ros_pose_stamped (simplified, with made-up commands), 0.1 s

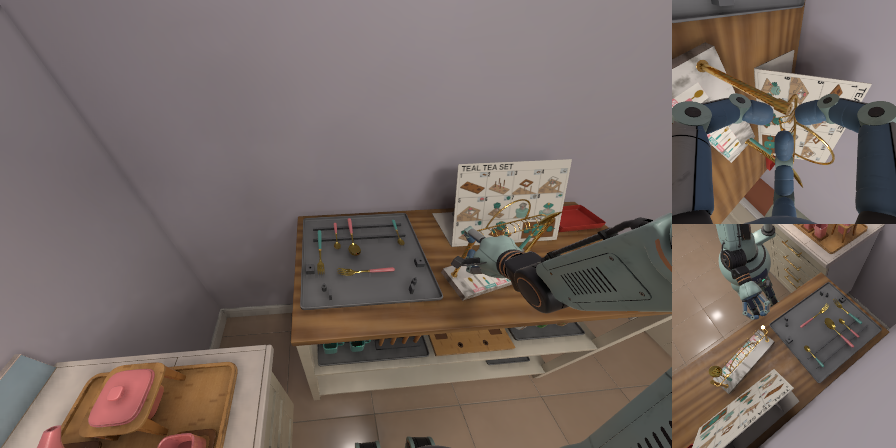R 440 -183 207, 81 -14 -57, 48 -41 78, 23, tips 0 -19 133, 17 10 133, -17 10 133. Base. Head -3 44. Camera 55 205 673, 72 -4 -69, -6 -100 0
pose: {position: {x: 0.4400, y: -0.1826, z: 0.2074}, orientation: {x: 0.760, y: 0.454, z: 0.354, w: 0.301}}
gripper: {position: 0.0226}
thumb: {thumb_x: 0.0000, thumb_y: -0.0191, thumb_z: 0.1328}
index: {index_x: 0.0168, index_y: 0.0097, index_z: 0.1327}
middle: {middle_x: -0.0167, middle_y: 0.0097, middle_z: 0.1325}
base: {forward: 0.0000, left: 0.0000, turn_left: 0.000}
head: {pan: -0.058, tilt: 0.763}

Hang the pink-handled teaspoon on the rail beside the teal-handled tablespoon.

pose: {position: {x: 0.4452, y: -0.1432, z: 0.2092}, orientation: {x: 0.716, y: 0.547, z: 0.300, w: 0.313}}
gripper: {position: 0.0228}
thumb: {thumb_x: 0.0000, thumb_y: -0.0190, thumb_z: 0.1328}
index: {index_x: 0.0172, index_y: 0.0093, index_z: 0.1331}
middle: {middle_x: -0.0167, middle_y: 0.0101, middle_z: 0.1325}
